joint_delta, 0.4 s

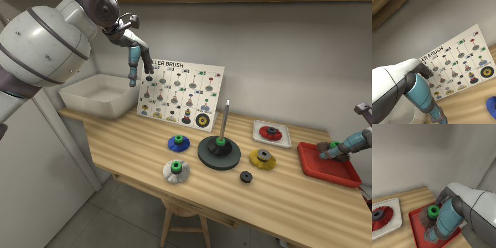R joints 135 75 -105 124 -135 72 -62, 732 -381 867, 34 26 -91, 62 -78 0, 58, tips 21 5 153, 22 111 155, 9 56 78. L joints 106 55 -42 105 62 -94 35, 791 340 1039, 0 0 -100, -100 0 0, 119, tips 22 14 152, 30 -130 154, 6 -130 154. Torso joints 286. Camera 260 22 1249, 77 20 -60, 25 -97 0

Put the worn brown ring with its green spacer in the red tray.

R482497496499478493515485t501521500i501481500m500500500
